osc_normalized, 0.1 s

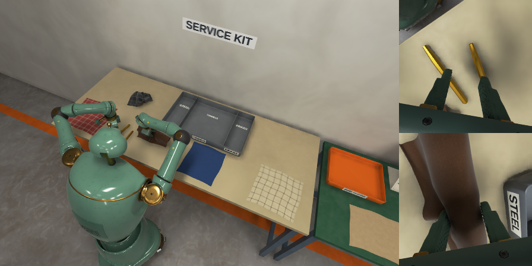R 556 23 65, 35 0 -94, 94 -2 35, 44. L 448 237 91, 0 0 -100, 70 71 0, 40. Base. Camera -242 -561 1287, 59 19 -78, 38 -92 7

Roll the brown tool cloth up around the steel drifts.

[-0.024, -0.002, -0.024, -0.010, -0.027, 0.013, 0.32, 0.000, 0.000, 0.000, 0.000, 0.000, 0.000, 0.27, 0.000, 0.000, 0.000]
